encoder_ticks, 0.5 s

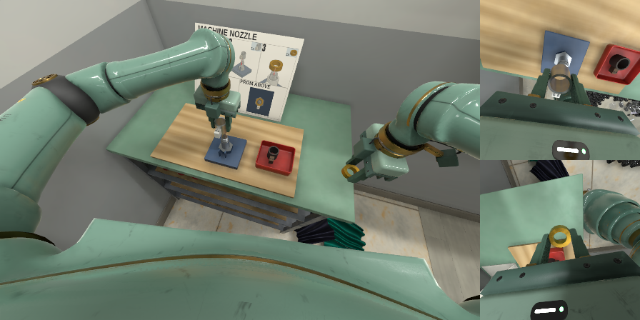R joints 63 65 -59 135 122 -123 -155, 347 -270 166, 1 0 -100, -99 12 -1, 38. L joints 81 28 -76 102 119 -124 103, 466 103 162, 1 2 -100, -19 -98 -2, 38. Torso joints 329. Base. Camera 135 6 547, 48 5 -87, 11 -99 0
2759,2792,1381,3587,3435,649,282,38,2966,2362,1184,3206,3402,639,3222,38,329,0,0,2048

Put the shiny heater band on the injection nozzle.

2760,2792,1381,3587,3436,649,282,29,2939,2353,1187,3198,3371,659,3207,29,329,0,0,2048
